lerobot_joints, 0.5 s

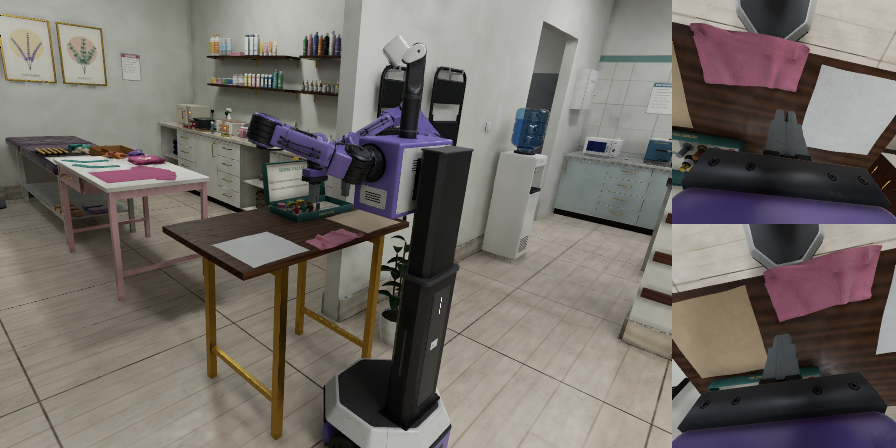R joints 127 29 59 124 -47 -76 103, 365 -65 173, 0 0 -100, 0 100 0, 0. L joints 115 46 68 130 -51 -91 106, 366 119 173, 0 0 -100, 0 100 0, 3. Torso joints 772. Base. Camera -735 1213 579, 63 -71 -31, -73 -68 7
{"right_j1.pos": 126.6, "right_j2.pos": 29.2, "right_j3.pos": 59.4, "right_j4.pos": 124.4, "right_j5.pos": -46.7, "right_j6.pos": -76.5, "right_j7.pos": 103.0, "right_grip.pos": 0, "left_j1.pos": 115.3, "left_j2.pos": 45.8, "left_j3.pos": 68.2, "left_j4.pos": 129.6, "left_j5.pos": -51.3, "left_j6.pos": -91.4, "left_j7.pos": 106.3, "left_grip.pos": 4, "t1.pos": 772.2, "forward.pos": 0.0, "left.pos": 0.0, "turn_left.pos": 0.0}

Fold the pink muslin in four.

{"right_j1.pos": 115.5, "right_j2.pos": 24.5, "right_j3.pos": 54.4, "right_j4.pos": 120.8, "right_j5.pos": -61.8, "right_j6.pos": -68.4, "right_j7.pos": 101.9, "right_grip.pos": 36, "left_j1.pos": 104.5, "left_j2.pos": 44.2, "left_j3.pos": 62.7, "left_j4.pos": 128.6, "left_j5.pos": -68.5, "left_j6.pos": -83.3, "left_j7.pos": 109.4, "left_grip.pos": 37, "t1.pos": 772.6, "forward.pos": 0.2, "left.pos": 0.0, "turn_left.pos": 0.0}
